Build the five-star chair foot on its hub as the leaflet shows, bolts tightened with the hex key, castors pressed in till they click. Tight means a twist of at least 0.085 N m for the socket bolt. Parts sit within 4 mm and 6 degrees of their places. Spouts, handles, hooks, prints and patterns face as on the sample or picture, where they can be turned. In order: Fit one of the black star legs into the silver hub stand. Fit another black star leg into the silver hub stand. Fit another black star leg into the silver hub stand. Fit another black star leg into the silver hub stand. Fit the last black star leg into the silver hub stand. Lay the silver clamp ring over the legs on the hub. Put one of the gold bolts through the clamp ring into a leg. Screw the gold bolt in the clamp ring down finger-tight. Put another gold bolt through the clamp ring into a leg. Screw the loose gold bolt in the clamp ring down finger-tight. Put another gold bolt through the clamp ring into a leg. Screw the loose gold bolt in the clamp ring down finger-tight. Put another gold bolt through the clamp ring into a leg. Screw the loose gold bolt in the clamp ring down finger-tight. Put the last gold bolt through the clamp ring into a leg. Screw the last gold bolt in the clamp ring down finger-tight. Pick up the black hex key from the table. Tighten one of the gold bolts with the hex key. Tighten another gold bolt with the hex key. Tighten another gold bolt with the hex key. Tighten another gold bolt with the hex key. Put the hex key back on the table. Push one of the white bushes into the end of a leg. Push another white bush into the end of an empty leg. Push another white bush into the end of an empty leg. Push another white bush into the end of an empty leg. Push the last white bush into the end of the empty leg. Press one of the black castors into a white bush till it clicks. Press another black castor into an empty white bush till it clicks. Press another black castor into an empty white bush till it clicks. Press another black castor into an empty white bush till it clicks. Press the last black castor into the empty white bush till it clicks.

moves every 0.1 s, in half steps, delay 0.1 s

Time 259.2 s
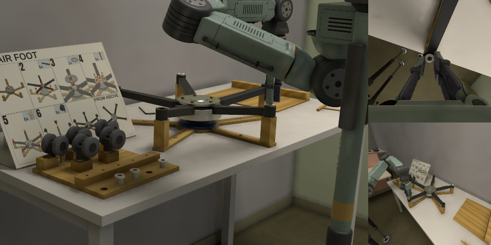C516 R567595662501600502537498593016e505535595

R500500500
hold
hold
R500508500
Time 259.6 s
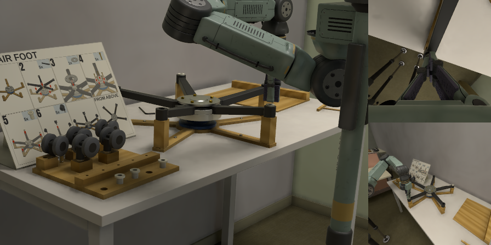C516 R567595662501600501537498593000e505535595

R500516500
R500520500
R500518500
R500520500
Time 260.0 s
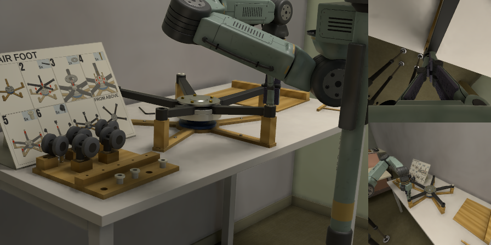C516 R567597662501600502537498593000e505536595

R500524500
R500524500
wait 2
R500514500
R500504500
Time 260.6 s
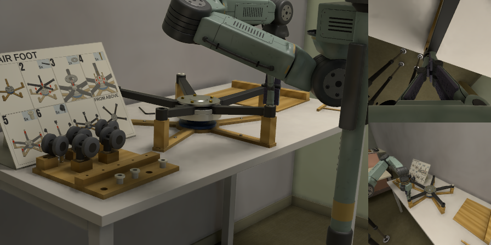C516 R567597662501600502537498593000e505536595

R498492501e500502500
R495480497500500500528e498500494
R475472478e497502463
R450476459e493512427
